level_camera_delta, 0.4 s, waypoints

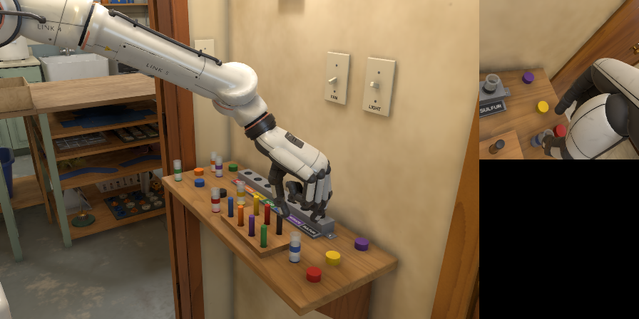R 123 413 738, 1 100 1, 95 0 -31, 23, tips 22 35 176, 22 98 178, 9 61 105, -14 57 93, -31 56 84. Camera 528, 0 37 93, 100 1 0

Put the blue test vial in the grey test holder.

R493517488499500501499t500500500i500499500m500500500r500500501l501500501
